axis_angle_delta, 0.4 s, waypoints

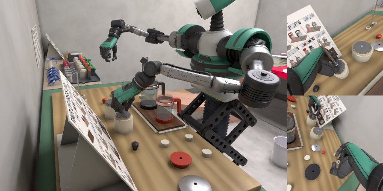R 511 -278 224, 0 0 -100, 77 64 0, 11, tips 17 28 106, 17 66 108, 7 43 74, -10 40 66, -22 39 60. L 568 106 116, -8 -29 -95, -96 26 0, 7, tips 16 -36 124, 24 -58 125, 6 -59 124, -10 -43 56, -22 -42 51. Base. Camera 799 831 466, -38 -85 -36, -92 40 1

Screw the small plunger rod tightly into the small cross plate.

right position: 0.1 0.0 0.0; gripper: 1.1; index: 0.0 0.1 0.0; middle: 0.0 0.0 0.0; ring: 0.0 0.0 0.0; little: 0.0 0.0 0.0
left position: 0.1 -0.2 -0.3; rotation: -0.01 0.01 -1.00 44.6; gripper: 0.0; thumb: 0.1 -1.9 -0.7; index: -0.2 0.8 -0.3; middle: -0.1 1.0 -0.4; ring: 0.0 0.0 0.0; little: 0.0 0.0 0.0
